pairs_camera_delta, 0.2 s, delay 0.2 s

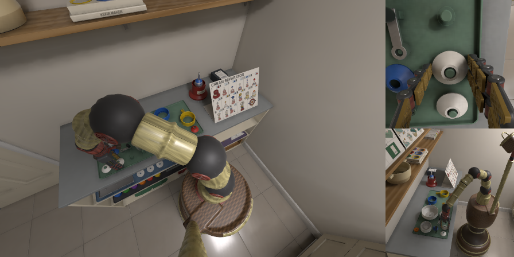R -464 208 799, 0 54 84, 45 76 -48, 58. Base. Camera 820, 1 -53 -85

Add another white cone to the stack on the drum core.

position x=+0 y=+0 z=-1 rotation rx=+0.1 ry=-0.1 rz=+0.0 grip=-7
